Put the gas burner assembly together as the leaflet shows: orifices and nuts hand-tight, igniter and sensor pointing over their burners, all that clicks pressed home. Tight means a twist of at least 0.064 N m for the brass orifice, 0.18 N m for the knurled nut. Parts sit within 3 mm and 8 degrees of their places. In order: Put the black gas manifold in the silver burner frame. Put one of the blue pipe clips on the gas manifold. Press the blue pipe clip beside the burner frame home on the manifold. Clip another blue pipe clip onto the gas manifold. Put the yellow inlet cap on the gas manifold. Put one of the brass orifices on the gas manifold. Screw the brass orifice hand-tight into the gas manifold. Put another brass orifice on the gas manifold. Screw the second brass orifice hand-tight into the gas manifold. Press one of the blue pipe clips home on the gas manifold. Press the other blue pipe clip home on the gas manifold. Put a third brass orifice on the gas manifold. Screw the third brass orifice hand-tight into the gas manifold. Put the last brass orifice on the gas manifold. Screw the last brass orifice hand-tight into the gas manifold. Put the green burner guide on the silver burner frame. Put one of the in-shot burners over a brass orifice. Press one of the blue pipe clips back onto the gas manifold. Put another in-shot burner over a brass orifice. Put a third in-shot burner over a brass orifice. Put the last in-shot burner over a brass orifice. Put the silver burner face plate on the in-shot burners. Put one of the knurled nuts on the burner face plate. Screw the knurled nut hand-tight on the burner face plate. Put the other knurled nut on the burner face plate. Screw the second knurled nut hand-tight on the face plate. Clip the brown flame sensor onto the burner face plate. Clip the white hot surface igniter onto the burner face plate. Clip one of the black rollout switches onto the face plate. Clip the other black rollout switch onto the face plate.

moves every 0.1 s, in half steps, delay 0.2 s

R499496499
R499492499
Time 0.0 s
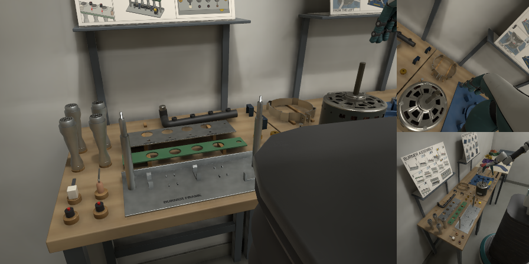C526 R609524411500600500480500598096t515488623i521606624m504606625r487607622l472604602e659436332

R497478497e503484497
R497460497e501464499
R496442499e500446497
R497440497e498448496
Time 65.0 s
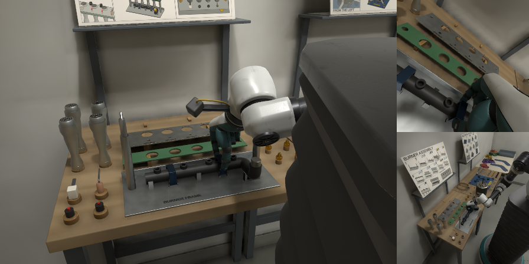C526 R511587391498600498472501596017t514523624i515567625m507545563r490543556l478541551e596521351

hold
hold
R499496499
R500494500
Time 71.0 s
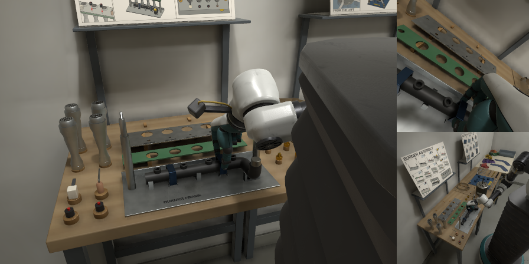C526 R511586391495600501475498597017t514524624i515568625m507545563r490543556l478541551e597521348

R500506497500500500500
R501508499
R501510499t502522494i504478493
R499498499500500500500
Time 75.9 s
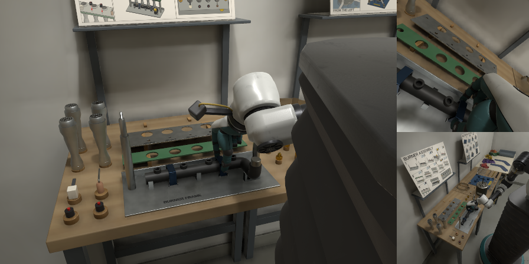C526 R512588391494600501475498597022t515521624i516570625m507545563r490543556l478541551e597522348

Rt500498500i499504500m500500506r500499504l500499504
Rm500500506r500499507l500500503
Rm500499505l500500502
hold
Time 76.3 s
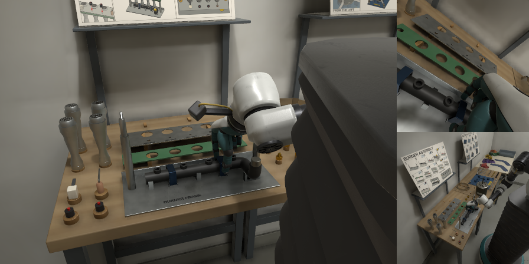C526 R512588391494600501476497597030t515515624i516578625m507544569r490541560l479539555e597522348

Rm500500502r500500502l500500502
hold
Rl500500502
R497492497
R496480499l501500501
R494466506
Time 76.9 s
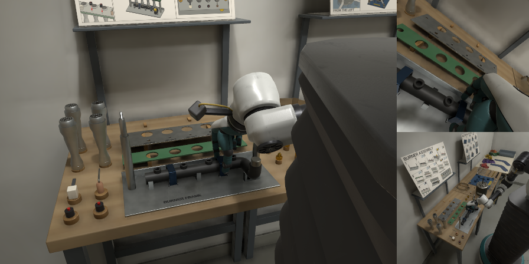C526 R512588391494600501476497597030t515516624i515577626m507544574r490540566l478539558e597522348

R493450521
R491442544500498500500t500501500
R489442567
R486452584t500502500i500497500
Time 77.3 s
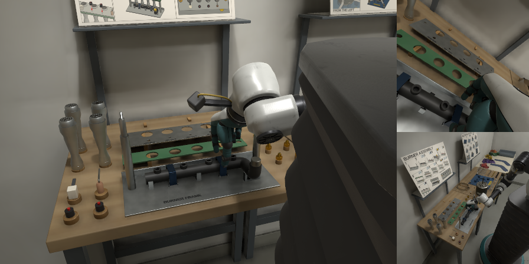C526 R511582392494600501476497597030t515516624i515577626m507544574r490540566l479539559e598519352

R484462589t500507500i501492499m500500498r500500498l500500499
R483478584500502497500t500502500i500497500m499500500r500500499l500499500
R485490568501504499500i500502500m500500501r500500501l500500501
R488498550500506500500t500498500m500500501r500500501l500500501
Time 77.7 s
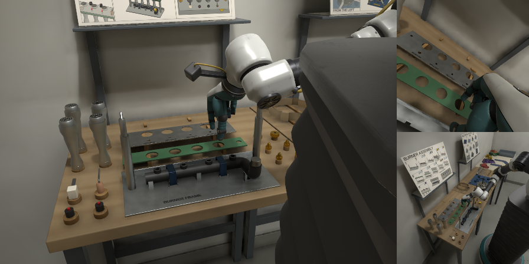C526 R509573408494600501475498597025t515518624i515574625m507544574r490540566l479539559e596504377

hold
hold
R499498499
hold
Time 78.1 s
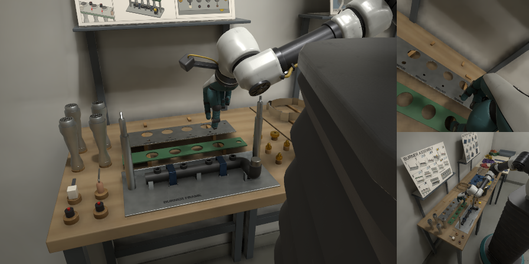C526 R507572418494600501477498597026t515519624i515576625m506544574r490540566l479539560e592497385

hold
B500500491
B500500474
B500500455
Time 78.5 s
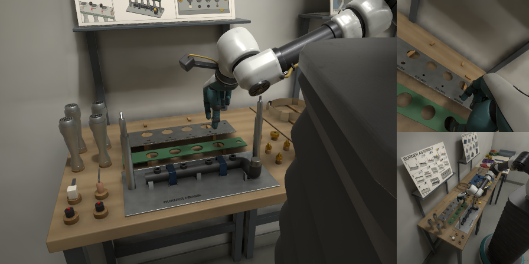C526 R507572418494600501477498597026t515518624i515576625m506544574r490540566l479539560e592498384

B500500444
B500500441
B500500447
B500500460
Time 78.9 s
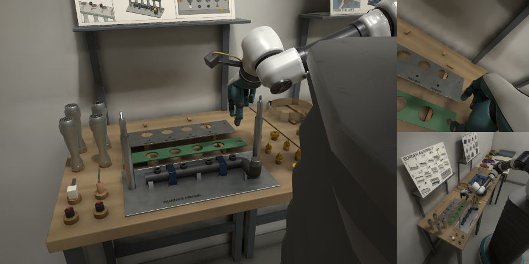C526 R526573423495600501491498600026t515518624i515576625m506544574r490540566l479539560e603498379

B500500480
hold
hold
hold
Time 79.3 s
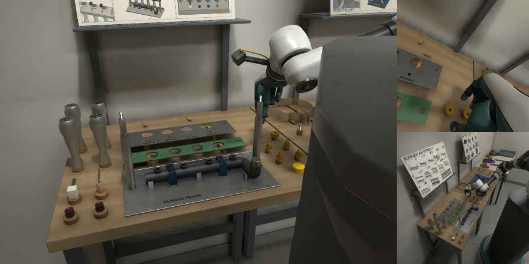C526 R540572425495600502500498600026t515518624i515576625m506544574r490540566l479539560e615498373

hold
hold
R509502479
R523510458500500497500
R535518437
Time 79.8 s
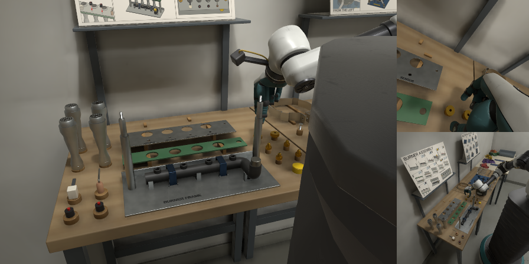C526 R540573425495600502500498600026t515518624i515576625m506544574r490540566l479539560e615498373

R541520426498498496500
R545524416498496496500
R545524413498496496500
R542524416498496496500
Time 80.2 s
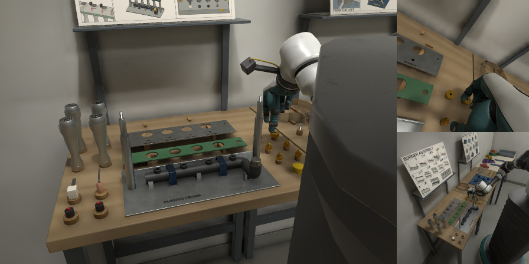C526 R546576415496600502500498600026t515518624i515576625m506544574r490540566l479539560e620498367

R539522424
R531520436497498497500
R524518451497498497500
R511510471
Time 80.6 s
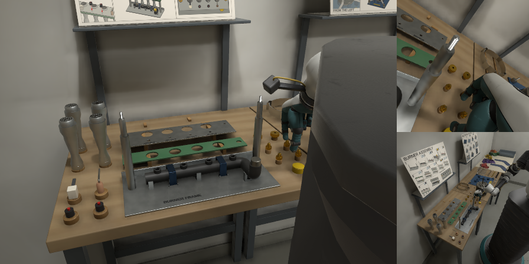C526 R555580398499600501497499600026t515518624i515576625m506544574r490540566l479539560e627502351

R504504487
hold
hold
hold
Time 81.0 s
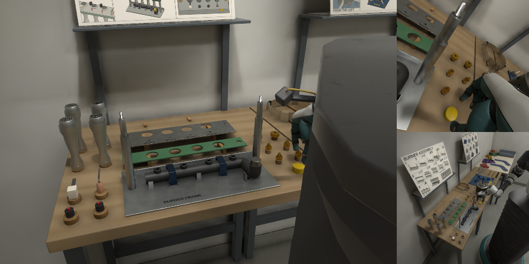C526 R558583392500600500496500600026t515518624i515576625m506544574r490540566l479539560e630504343

hold
R499516499
R499536501501500499500
R499542501
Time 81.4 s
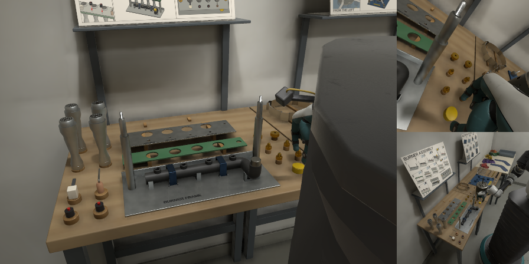C526 R558583392500600500496500600026t515518624i515576625m506544574r490540566l479539560e630503343

R497530500
R497520497
R499512499
hold
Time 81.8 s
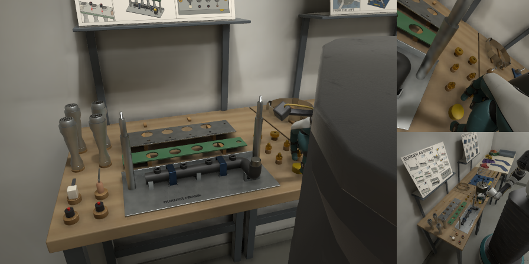C526 R558591392501600500496500600026t515518624i515576625m506544574r490540566l479539560e627509338

R497500500
hold
hold
hold
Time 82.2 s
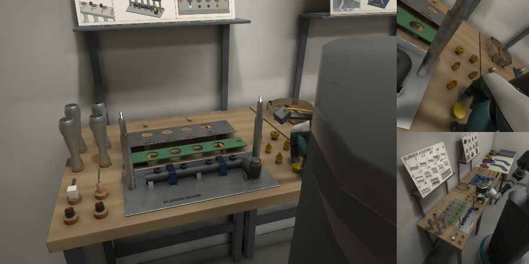C526 R558592392500600500496500600026t515518624i515576625m506544574r490540566l479539560e626510337

Rt500505500i500495500
hold
Rt500505500i500495500
Rt500504500i500495500
Rt500503500i500495500
Rt500503500i500495500
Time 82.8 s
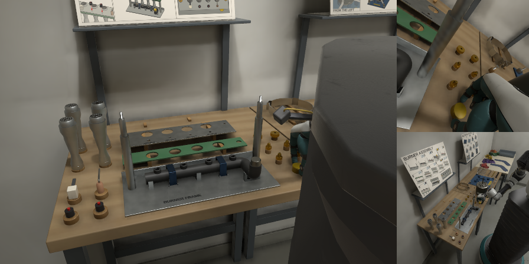C526 R558592392500600500496500600019t515523624i515571625m506544574r490540566l479539560e626510337

Rt500503500i500495500
Rt500499500i500499500
Rt500509498i501490497m500500499r500500499l500500499
Rt502520494i503480493m500500497r500500497l501500497
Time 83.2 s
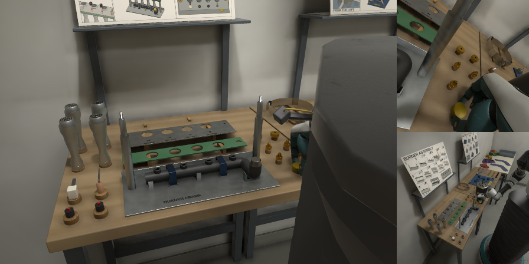C526 R558592392500600500496500600014t515526624i515566626m506544574r490540566l479539560e626510337

Rt503528490i504474489
Ri504475490m500500497r500500497l501501497
Rt502524492i504478492m500500497r500500497
Rt501515496i502485496m500500497r500500497l500500498
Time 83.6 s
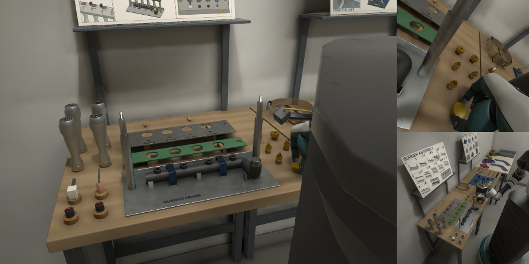C526 R558592392500600500496500600011t515528624i515564625m506544572r490540563l479539557e626510337

Rt501511497i502489497m500500497r500500497l500500498
Rm500500497r500500497l500500498
Rm500500497l500501498
R497494497m500500497r500501498l500501498
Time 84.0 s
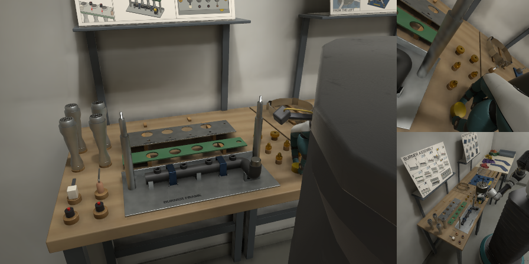C526 R558592392500600500496500600012t515528624i515565625m507544568r490540560l479540554e626510337

R493478496500498500500
R487458490500496500500m500501498r499501498l500501499
R466444478500492500500
R447440463500486500500
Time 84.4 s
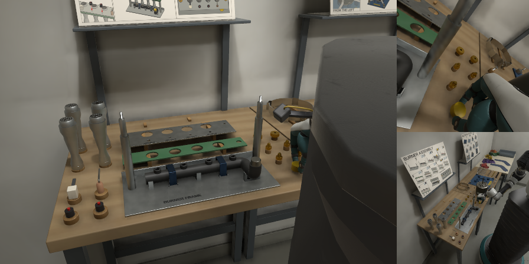C526 R558590392500600500495500600012t515527624i515565625m507544564r490541557l479541552e626509337

R427438455500482500500m500500499r500502499l500500499
R420438451500480500500
R416446458500480500500
R417458465500482500500
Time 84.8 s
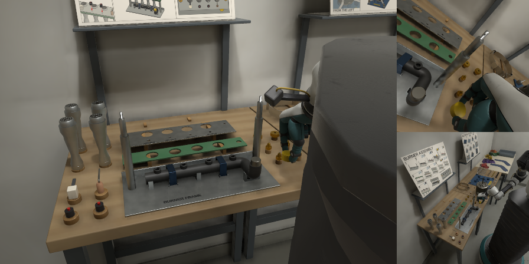C526 R548579385500600500486500599012t515527624i515565625m507545563r490542556l478542551e625511333

R425478480500486500500
R438496493500490500500
R462504499
R483502500
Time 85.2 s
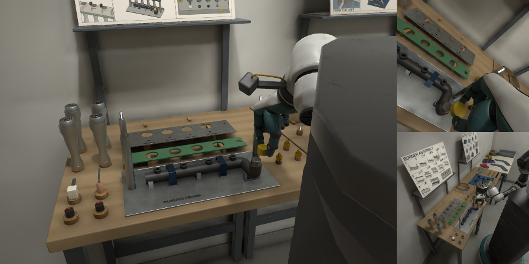C526 R533572380500600501475499597012t515527624i515565625m507545563r490543556l478542551e613522321

hold
hold
hold
hold
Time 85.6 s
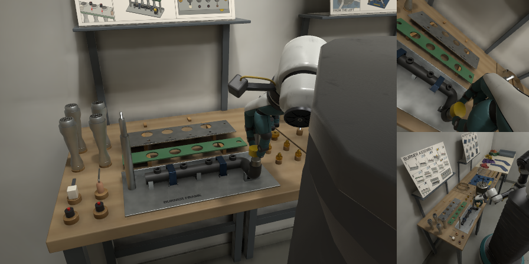C526 R529573380500600500474500596012t515527624i515565625m507545563r490543556l478542551e608525319

hold
R499502499
R500506500
R503510500
R500510500499498499500
R500508500
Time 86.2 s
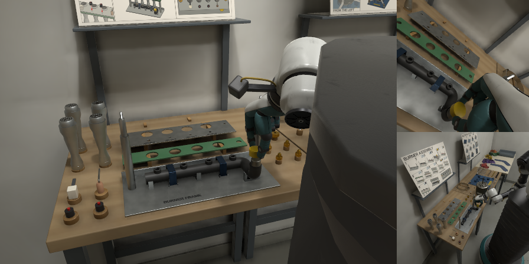C526 R530573380500600500474500597012t515527624i515565625m507545563r490543556l478542551e608525319

R497506500
R499504499
R497504497
R499504499
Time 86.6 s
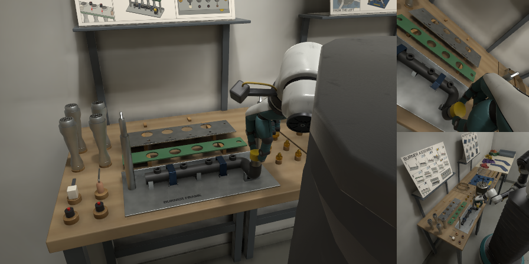C526 R530575380500600500473500596012t515527624i515565625m507545563r490543556l478542551e609525320

R497504500
R497504500
R496504499
R497504497
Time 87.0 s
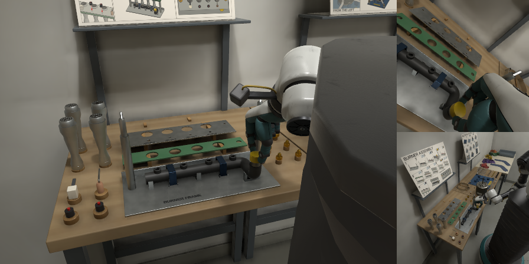C526 R530577380500600500473500596012t515528624i515565625m507545563r490543556l478542551e608525320

R499504499
R499504499
R499504499
R499504499
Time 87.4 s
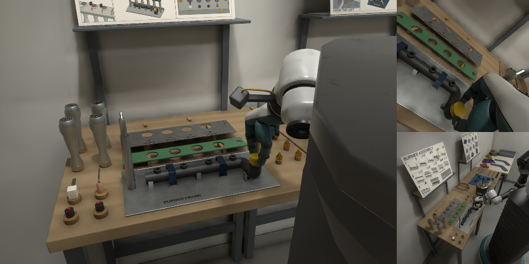C526 R530578380500600500473500596012t515527624i515565625m507545563r490543556l478542551e608525319

R499504499
R497506497
R497506497t501513497i502487496
R497508500t501516496i502484495
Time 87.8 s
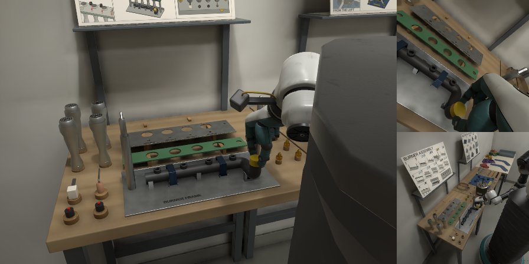C526 R530579380500600500473500596012t515527624i515565625m507545563r490543556l478542551e608525319

R497510500t502518495i503481494
Rt503521494i504479493
Rt503524492i504477491
Rt503527491i504474490
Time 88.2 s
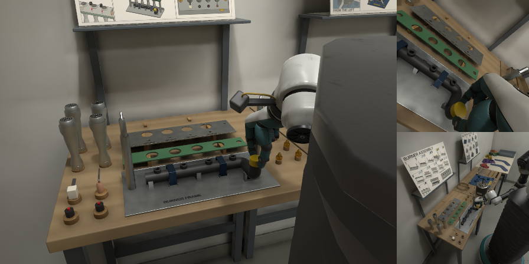C526 R530579380500600500473500596012t515527624i515564625m507545562r490543556l478542551e608525319

Ri504475490
hold
R496498499500500500500
R496498499
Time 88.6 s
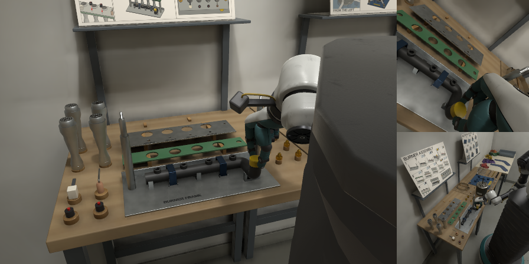C526 R530580380500600500473500596011t515528624i517563625m507545562r490543556l478542551e608525319

Rt505527490
hold
R499498499
hold
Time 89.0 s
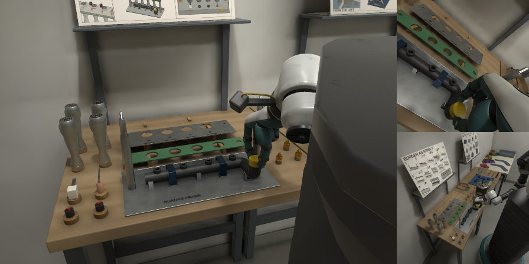C526 R530579380500600500473500596011t514528624i521563625m507545562r490543556l478542551e608525319

Rt507527490i499474489
R496498499
R499498499t507527490i503476490
hold
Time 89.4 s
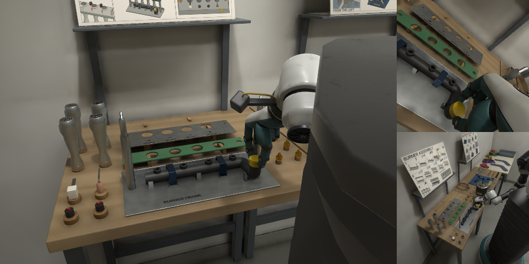C526 R530579380500600500473500596011t515528624i517563625m507545562r490543556l478542551e608525319

hold
hold
hold
Rt503524491
